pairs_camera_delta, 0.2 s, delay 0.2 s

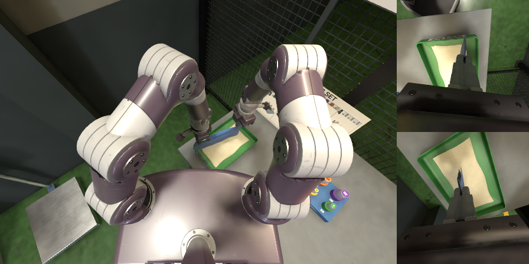R 192 -32 823, 0 45 89, 38 83 -41, 3. L 5 37 788, 0 44 90, -37 -83 41, 2. Base. Head 0 63. Camera 899, 0 -45 -89

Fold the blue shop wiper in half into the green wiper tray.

R: position x=+33 y=+1 z=-1 rotation rx=-0.1 ry=-3.3 rz=-7.2 grip=+1 | L: position x=+47 y=+24 z=-12 rotation rx=-0.3 ry=-3.1 rz=-7.4 grip=+1 | base forward=+0 left=+0 turn_left=+0.0
